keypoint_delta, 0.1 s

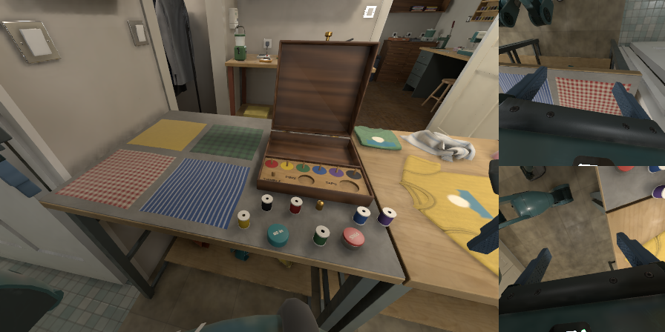R 291 237 76, -1 100 1, 33 0 95, 110. L -452 256 272, 21 98 -1, -87 19 45, 110. Base. Head 12 38. Camera 390, 0 61 79, 100 0 0

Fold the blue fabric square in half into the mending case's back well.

R500500500 L522536527528502514497491471 B500500500
